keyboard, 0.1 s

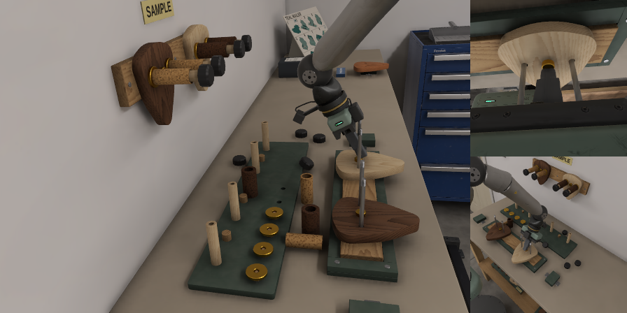R 261 410 847, 46 88 -12, 25 0 97, 0. Base. Camera 482, -4 42 91, 100 9 0

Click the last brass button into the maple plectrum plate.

> a7 r9 w2
